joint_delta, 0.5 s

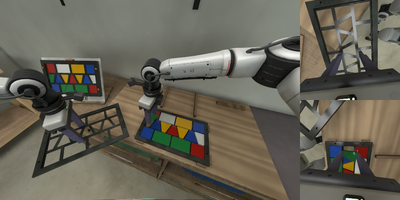R joints 100 12 -106 90 -80 77 13, 443 -8 75, 0 0 -100, 89 -46 0, 53. L joints 109 71 -112 126 -88 83 -11, 356 302 88, 0 0 -100, -91 -42 0, 71. Torso joints 379. Base. Head 0 46. Camera 151 0 500, 70 0 -72, 0 -100 0

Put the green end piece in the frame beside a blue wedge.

R480479496487483488444486 L501501501501501500499486 B500500500
